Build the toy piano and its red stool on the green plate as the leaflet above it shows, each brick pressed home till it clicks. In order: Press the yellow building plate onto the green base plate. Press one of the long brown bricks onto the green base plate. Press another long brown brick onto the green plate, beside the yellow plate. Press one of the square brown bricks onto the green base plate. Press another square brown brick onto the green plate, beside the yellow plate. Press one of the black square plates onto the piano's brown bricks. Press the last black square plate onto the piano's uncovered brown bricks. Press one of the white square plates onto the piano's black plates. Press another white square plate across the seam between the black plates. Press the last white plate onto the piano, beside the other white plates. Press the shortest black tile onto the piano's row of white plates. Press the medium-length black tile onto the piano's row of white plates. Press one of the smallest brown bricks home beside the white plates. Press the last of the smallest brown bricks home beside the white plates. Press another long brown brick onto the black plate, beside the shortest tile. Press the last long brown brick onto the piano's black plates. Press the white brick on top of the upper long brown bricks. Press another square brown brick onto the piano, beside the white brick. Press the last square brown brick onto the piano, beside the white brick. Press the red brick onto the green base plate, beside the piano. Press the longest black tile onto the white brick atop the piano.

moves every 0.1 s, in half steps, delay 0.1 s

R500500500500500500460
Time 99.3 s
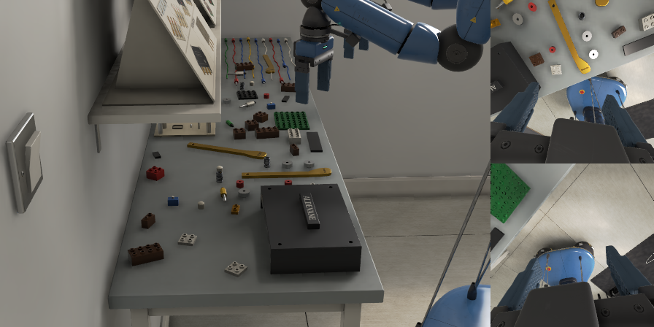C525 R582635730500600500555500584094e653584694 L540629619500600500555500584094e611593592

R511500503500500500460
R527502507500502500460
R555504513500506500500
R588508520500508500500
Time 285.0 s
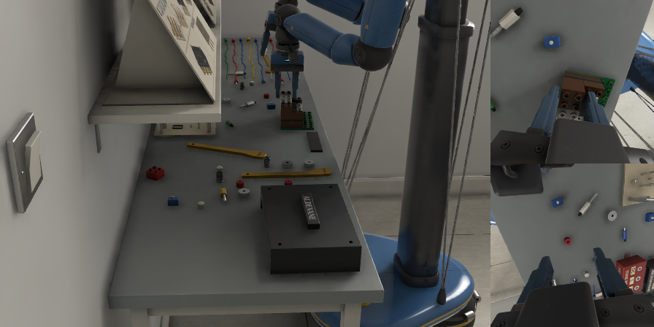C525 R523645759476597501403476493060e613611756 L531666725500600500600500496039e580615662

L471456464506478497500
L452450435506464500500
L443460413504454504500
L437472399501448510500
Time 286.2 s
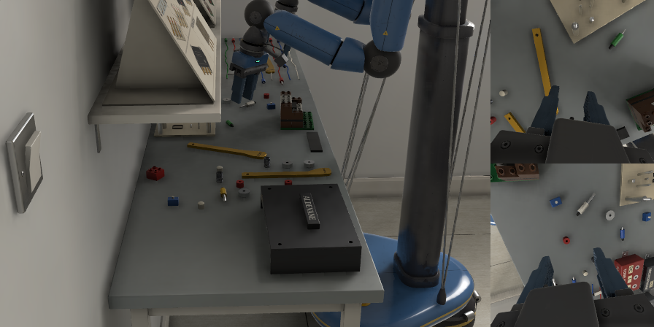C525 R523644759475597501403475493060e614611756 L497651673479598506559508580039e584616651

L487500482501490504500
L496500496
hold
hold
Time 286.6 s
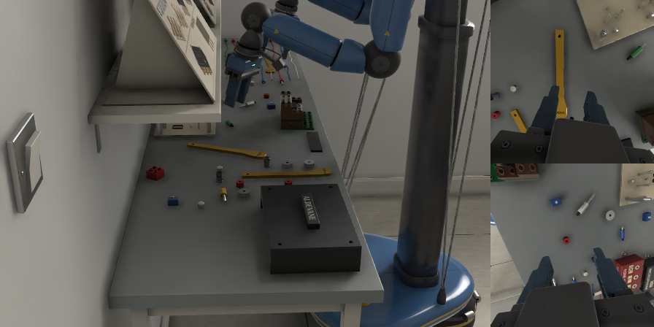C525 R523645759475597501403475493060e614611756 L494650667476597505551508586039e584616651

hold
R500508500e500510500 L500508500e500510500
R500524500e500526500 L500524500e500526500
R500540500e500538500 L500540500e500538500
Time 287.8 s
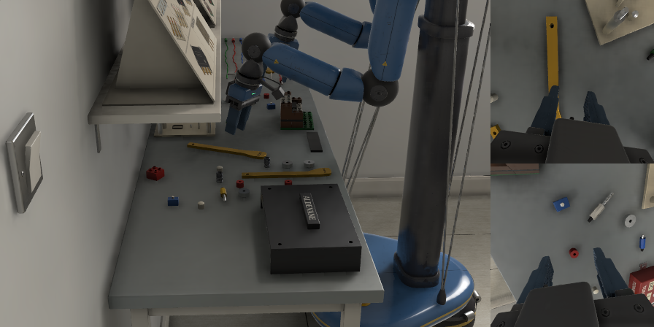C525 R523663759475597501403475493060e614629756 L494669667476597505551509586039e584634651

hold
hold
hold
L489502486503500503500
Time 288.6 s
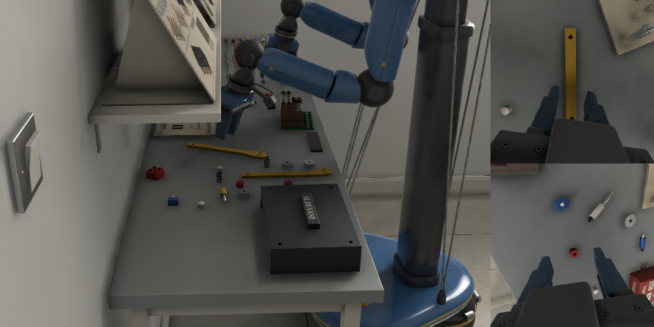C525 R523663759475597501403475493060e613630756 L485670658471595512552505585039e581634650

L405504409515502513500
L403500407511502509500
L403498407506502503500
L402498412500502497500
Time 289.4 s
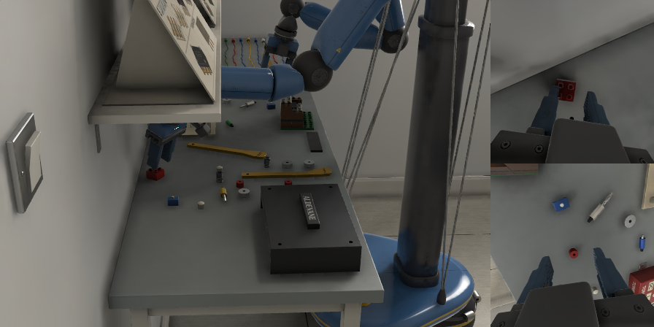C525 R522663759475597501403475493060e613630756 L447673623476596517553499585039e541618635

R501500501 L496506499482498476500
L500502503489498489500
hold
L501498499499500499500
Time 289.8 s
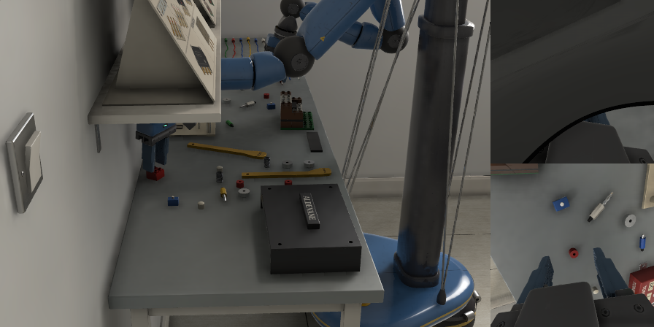C525 R523663759475597501403475493060e614630756 L446674623489599506552500585039e530610636

hold
hold
L500504500500498497500
L503506497499496496500
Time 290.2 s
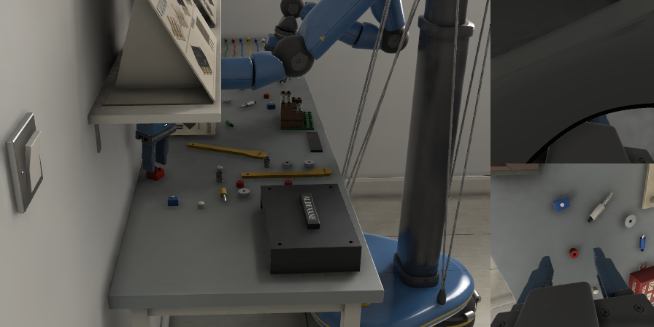C525 R523663759475597501403475493060e614630756 L446674622490599506552500585039e529610636

L503512497
L501522499
L500520500
L500514500
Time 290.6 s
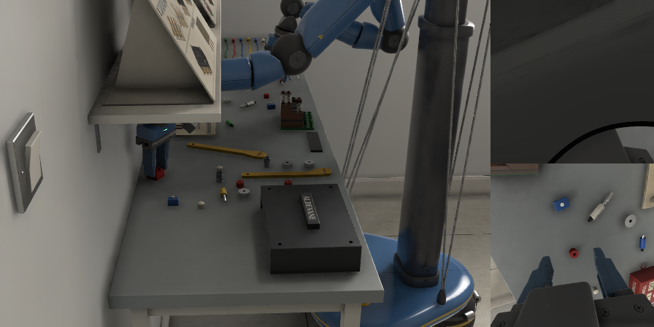C525 R523663759475597501403475493060e614630756 L446678622492600505551500586039e528609636

hold
hold
L500498500500500500482
hold
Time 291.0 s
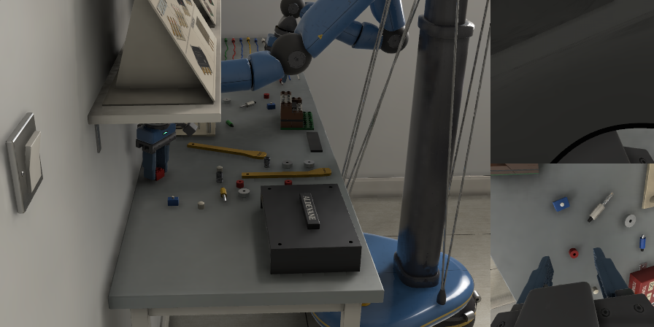C525 R523663759475597501403475493060e613630756 L446679622492600505551500586039e528609636

L500500500
hold
hold
hold
L500492500503498509500
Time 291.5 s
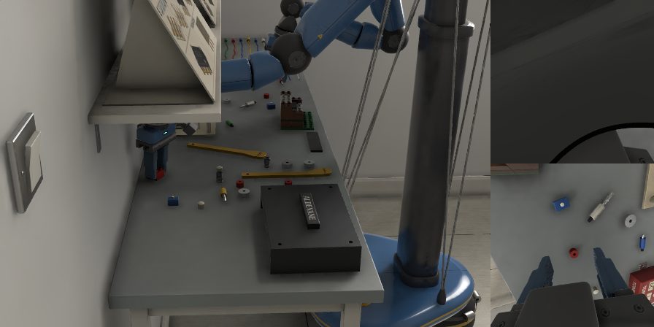C525 R523663759475597501403475493060e614630756 L446679622492600505551500586031e528608636

L500482500507498518500
L508474503513496530500
L516464507517492540500
L534462520518490541500
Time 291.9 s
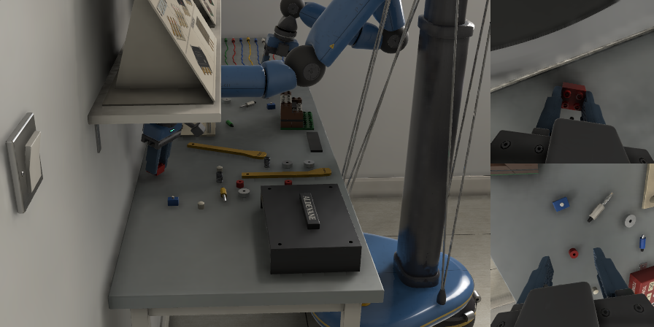C525 R522663759475597501403475493060e613630756 L447675622475596511548502588031e536616636

L559466537518486538500
L580474553517484526500
L596482566513482510500
L601490571508482500500
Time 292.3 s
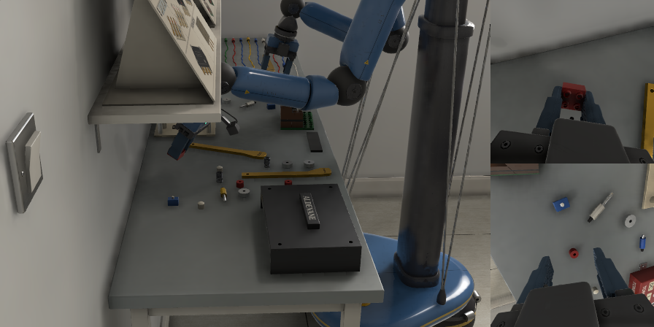C525 R523663759475597501403475493060e613630756 L461668631452586518537501593031e562630641

L604496571506482492500
L604498571504482484500
L604500571503482483500
L604502571503484480500
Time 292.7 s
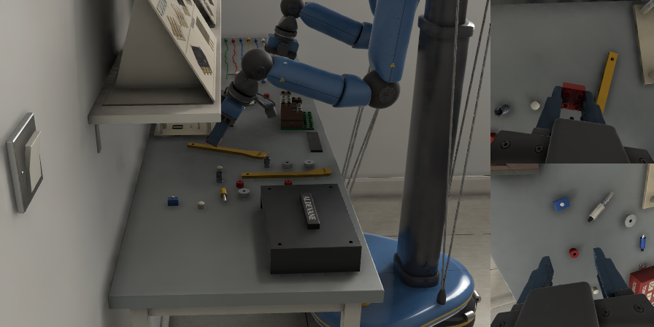C525 R523663759475597501403475493060e613630756 L484666646455588514524496597031e584635649

L604504574500484477500
L600504570499482476500
L596504566497482477500
L577504553499486482500
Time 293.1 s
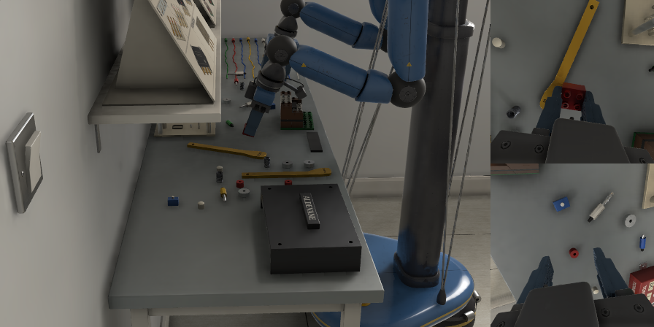C525 R523663759475597501403475493060e613630756 L506667662468594509510494599031e600634649

L551504534500492486500
L527504519500496492500
hold
L501500501
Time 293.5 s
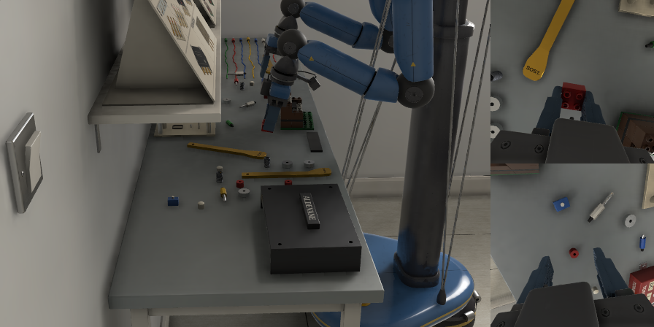C525 R523663759475597501403475493060e613630756 L516667668476597506504495600031e605634646

hold
hold
R500494500 L500494500
R500482500e500482500 L500482500e497484500
R500466500e500464500 L499466501e497466500
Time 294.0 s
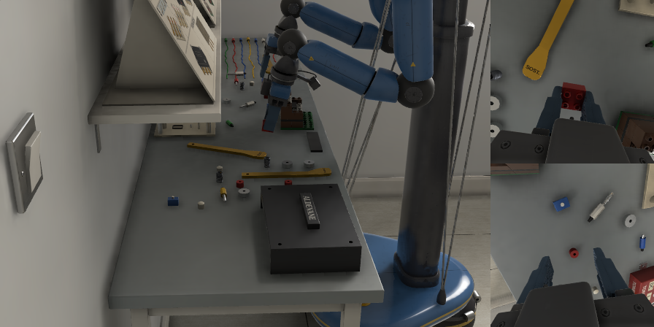C525 R523663759475597501403475493060e613630756 L516667668476597506504494600031e605634646

R500452500e499458499 L500452500e496458501
R500448500e497460500 L501448499e496460501
R500454500e499460499 L500456500e497460500
R500462500e500460500 L500462500e497460500
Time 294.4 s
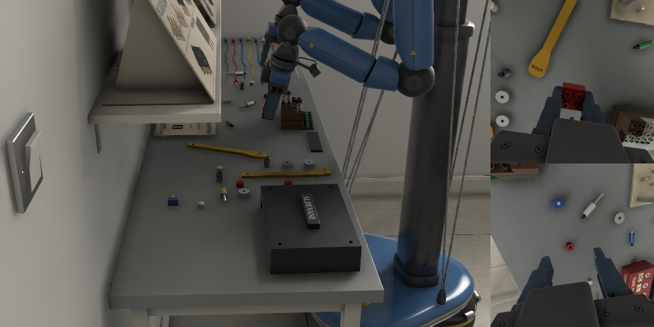C525 R523653759475597501403475493060e613622756 L516657668476597506504494600031e604625646

R500462500e501460499 L500462500e500460500
R500468500e504458499 L500468500e501460499
R500484500e506468500 L501484501e503470500
hold
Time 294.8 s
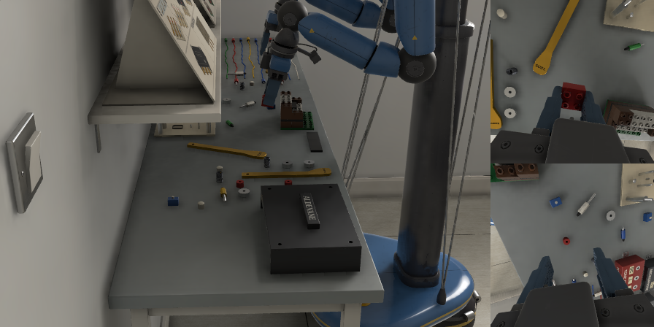C525 R522645759475597501403475493060e613613756 L516649668476597506504494600031e604616646

hold
R500498500 L499498499500500500500
hold
L500498500
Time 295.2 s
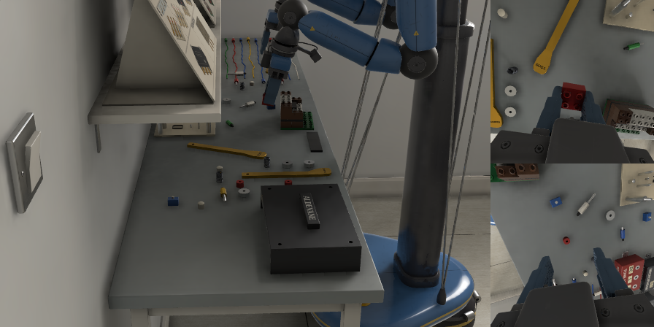C525 R523645759475597501403475493060e613611756 L516649668476597506504495600031e605615646

B500494499
B500483498
B499470497
B499463496
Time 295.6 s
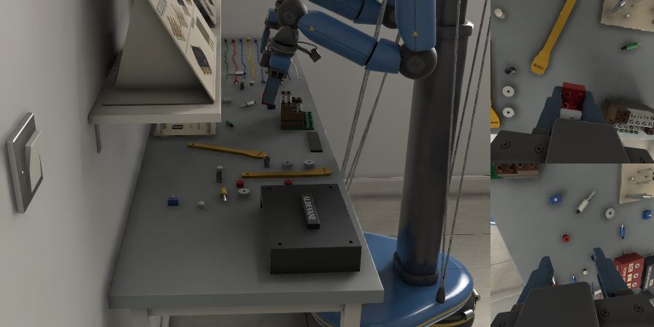C525 R523644761475597502403475493060e613611760 L516649671476597507504494600031e604615649

B499461496
B499467496
B499478498
hold
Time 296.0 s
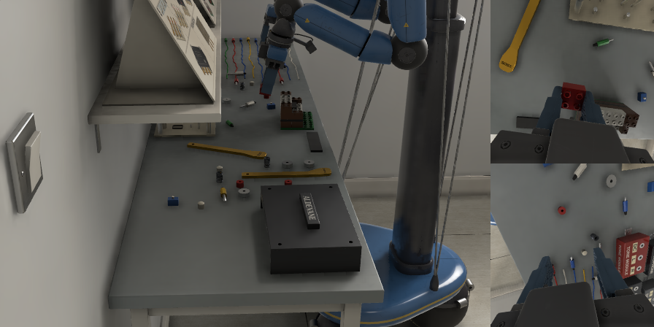C525 R523645781475597501403475495060e614611776 L515648690476597506505495600031e603615665

hold
hold
hold
hold
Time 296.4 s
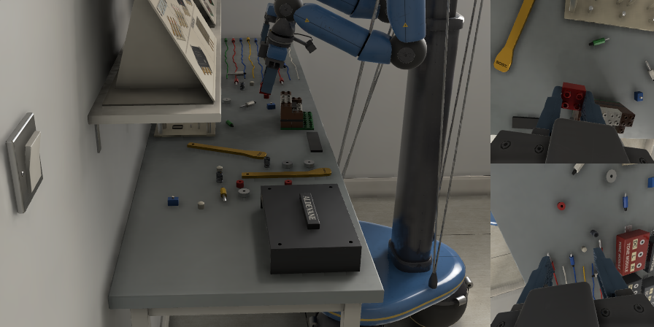C525 R523644780475597502403475495060e614611777 L515649690476597507505494600031e603615667

hold
hold
hold
hold
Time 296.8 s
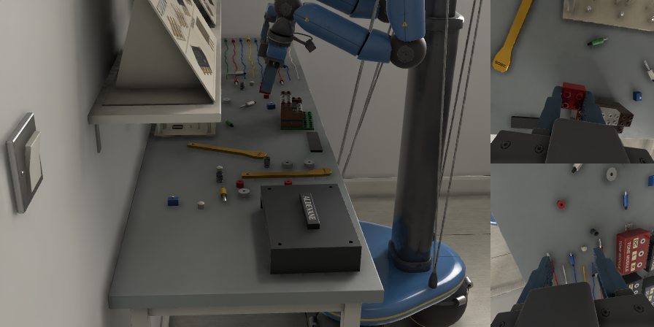C525 R523645782475597501403475495060e614611778 L515649692476597506505495600031e603615667

hold
L514502509499500499500
L530506521497500497500
L553514534497500494500
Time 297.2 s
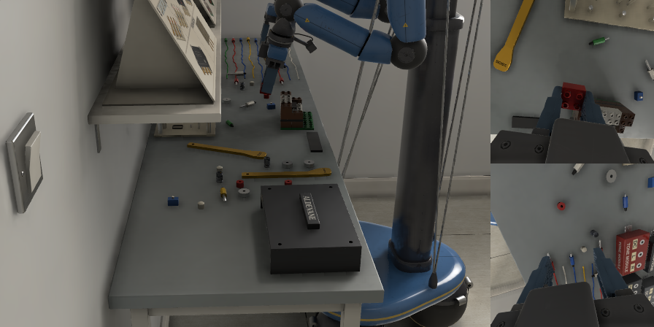C525 R523644781475597501403475495060e614611777 L516649691477597506505495600031e604615667

L576522546497500491500
L587530554497500489500
L590538557497500489500
L582548554497500489500
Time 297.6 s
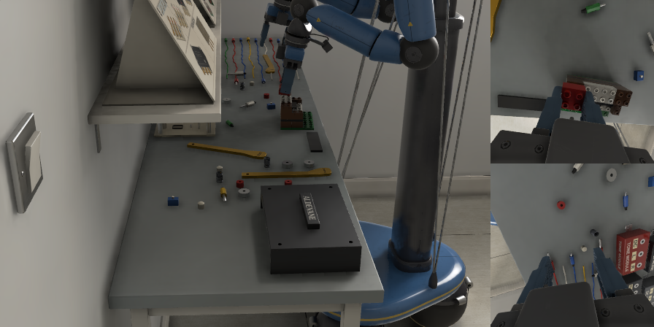C525 R523645781475597501403475495060e614611777 L531654701482598503505498600031e609613659

L566556547497500489500
L544548536499500490500
L524534521
L510520510501500496500
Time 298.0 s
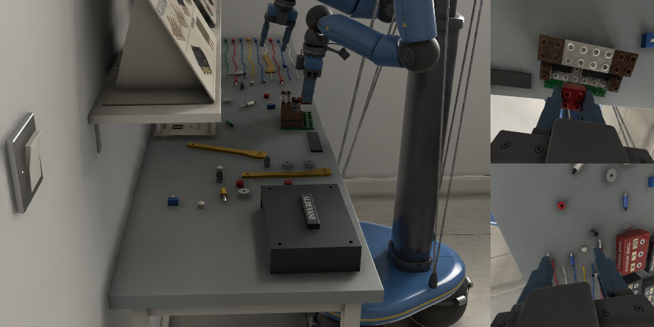C525 R523645781475597501403475495060e614611777 L546664711489599500505500600031e607612652

L504512501
L500506500
L500502500
hold
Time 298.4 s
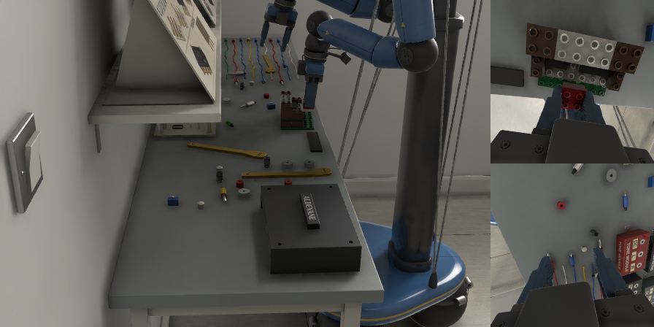C525 R523645781475597501403475495060e614611777 L547668712491600501504500600031e606613652

hold
L501512501499500501500
L501526504499502501500
L500532503
L500532500
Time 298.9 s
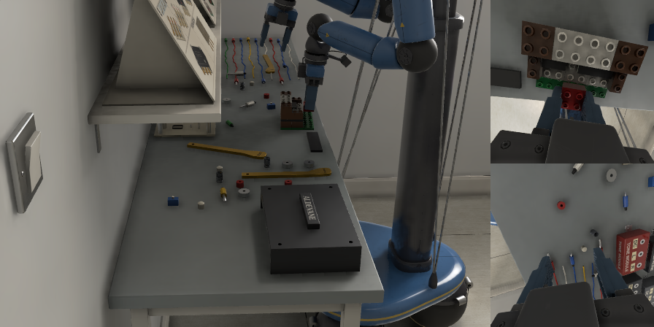C525 R523645781475597501403475495060e614611777 L547671712490600500505500600031e606613652

L499528499
L499520499
hold
L500502500
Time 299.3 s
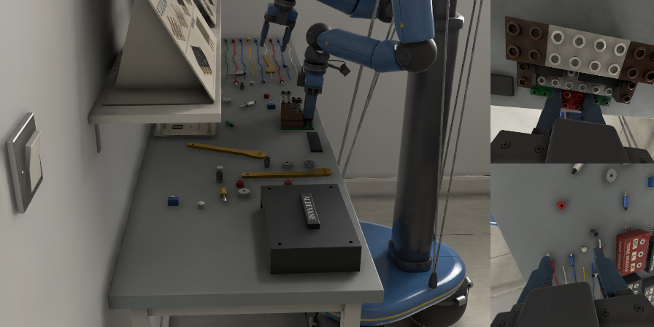C525 R523645781475597501403475495060e614611777 L547677712490600500505500600031e605613652

hold
hold
L500510500
L500518500
L500518500
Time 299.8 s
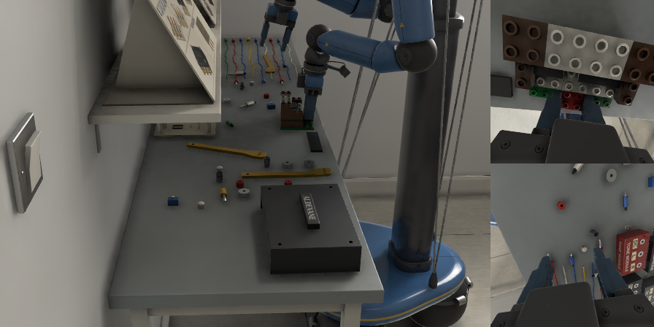C525 R523644781475597501403475495060e614611777 L547678712490599500505500600031e605613652

hold
hold
L500506500499500499510
L500500500499500499508
L500498500500500500500
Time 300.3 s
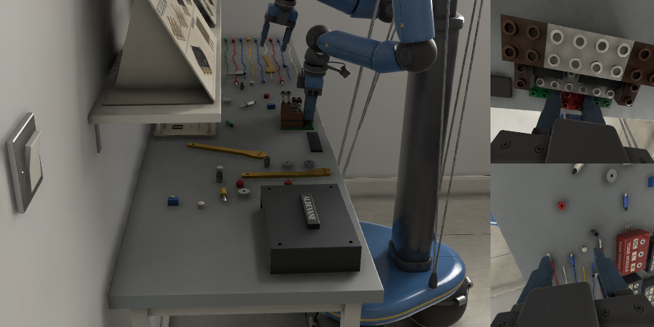C525 R523645781475597501403475495060e614611777 L547678712490600500505500600031e605613653

hold
hold
hold
hold
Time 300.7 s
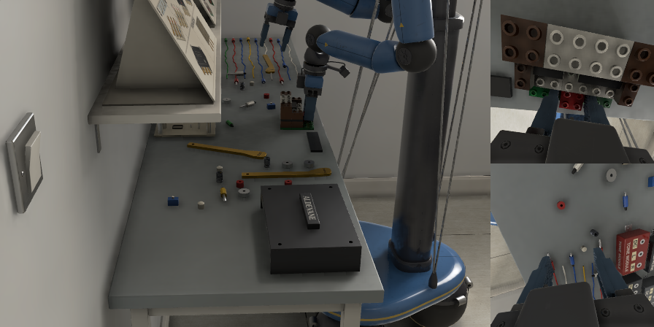C525 R523644781475597501403475495060e614611777 L547677712490600500505500600039e605613652

L500498500500502500500
L500486500500506500500
L500470497500514500500
L502454484497534497500
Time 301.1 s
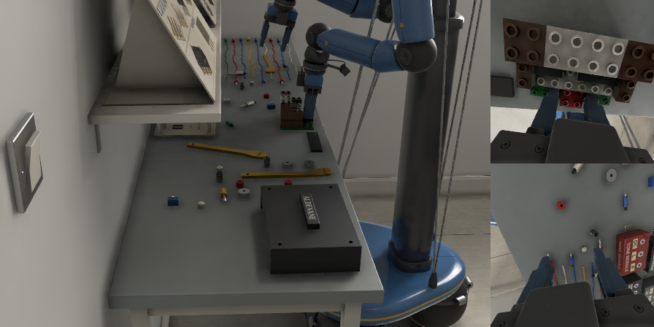C525 R523645781475597501403475495060e614611777 L547675712490600501509500600039e606613652

L502446467494554497500
L503456449494566497500
L503476435494574497500
L502494428494576497500
